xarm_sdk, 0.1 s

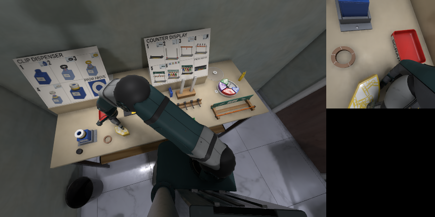R 271 461 31, -38 -47 -80, 51 62 -60, 20, tips 15 22 125, 15 70 126, 7 43 74. Base. Head 2 62. Camera 4 176 804, 47 2 -88, 4 -100 0
arm.set_servo_cartesian([271.2, 460.9, 31.2, -142.8, 0.1, 140.6])
arm.set_gripper_position(175)
arm.move_thumb(15.4, 21.7, 124.7)
arm.move_index(15.3, 69.7, 125.7)
arm.move_middle(6.6, 43.3, 74.3)
base.move(0.0, 0.0, 0.0)
head.move(2.4, 61.9)

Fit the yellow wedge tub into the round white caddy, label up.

arm.set_servo_cartesian([265.2, 463.5, 29.9, -143.2, -0.2, 155.6])
arm.set_gripper_position(44)
arm.move_thumb(15.5, 26.0, 124.5)
arm.move_index(15.3, 69.6, 125.7)
arm.move_middle(6.5, 43.3, 74.5)
